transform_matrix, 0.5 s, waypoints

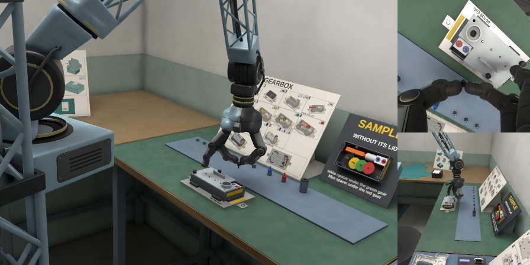R 621 -179 83, 2 -1 -100, -31 95 -1, 4, tips 0 -15 158, 30 94 176, 0 12 160, -30 103 173. Camera -465 -759 579, 79 53 -32, 57 -82 5
matrix: -0.950 -0.313 0.020 0.621 -0.313 0.950 -0.005 -0.179 -0.017 -0.011 -1.000 0.083; gripper: 0.004; thumb: 0.000 -0.015 0.158; index: 0.030 0.094 0.176; middle: 0.000 0.012 0.160; ring: -0.030 0.103 0.173

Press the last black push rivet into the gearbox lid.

matrix: -0.947 -0.321 0.009 0.516 -0.321 0.947 -0.001 -0.199 -0.008 -0.004 -1.000 0.069; gripper: 0.000; thumb: 0.000 -0.010 0.154; middle: 0.000 0.003 0.154; ring: -0.030 0.108 0.170
